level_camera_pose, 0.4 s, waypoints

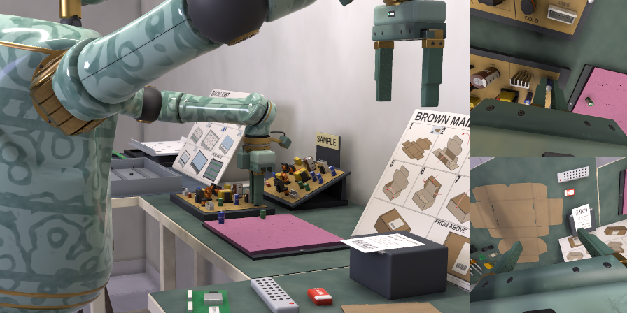R 228 51 938, 0 100 0, -28 0 96, 110. L 51 337 1635, 0 100 0, 37 0 -93, 11. Base. Camera 374, 0 14 99, 100 0 0
R557513485500600500472500596110 L513584659500600500537500407011 B500500500

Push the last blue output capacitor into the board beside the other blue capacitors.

R557513484 L513583659500600500537500407026
